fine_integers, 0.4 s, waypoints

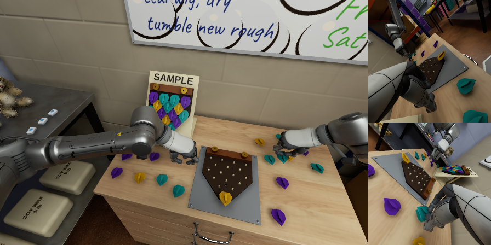R 579 -326 79, 23 0 -97, 15 99 4, 0, tips 18 42 122, 19 60 123, 7 48 68, -11 46 60. L 509 41 76, 13 -3 -99, 3 100 -3, 5, tips 17 -36 122, 19 -66 123, 6 -47 80, -11 -43 71. Base. Camera 138 6 637, 72 7 -69, 9 -100 0
57915,-32601,7882,2279,29052,298,0,1825,4180,12190,1949,5980,12334,705,4834,6751,-1079,4626,5999,50903,4086,7609,481,30055,-457,473,1719,-3558,12238,1850,-6593,12345,650,-4708,7970,-1060,-4336,7118,0,0,0

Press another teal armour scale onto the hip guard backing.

52164,-24391,7907,2803,30171,284,6,2080,6510,10982,2396,3781,10933,703,4815,6815,-1076,4611,6032,56043,13045,7528,265,28697,-585,449,1748,-3578,12234,1846,-6490,12284,627,-4744,8022,-1059,-4340,7138,15,-11,-1
